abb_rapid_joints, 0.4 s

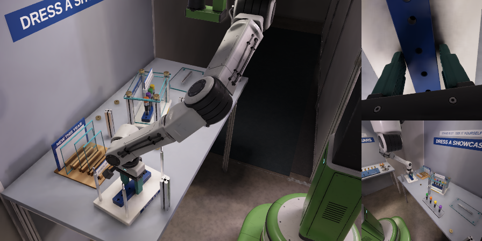R joints -94 75 127 77 -81 -51 107, 592 364 35, 0 0 -100, 99 -14 0, 50. Torso joints 568. Base. Camera 134 971 906, 32 -72 -61, -91 -42 1
MoveAbsJ [-93.7,74.9,127.2,76.7,-81.4,-51.0,107.0], vmax, fine, tool0;
g_MoveTo 49.8;
Set_torso [568.5];
Set_base [0.0,0.0,0.0];

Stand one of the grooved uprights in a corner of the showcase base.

MoveAbsJ [-95.0,78.2,125.9,81.5,-81.8,-53.2,105.0], vmax, fine, tool0;
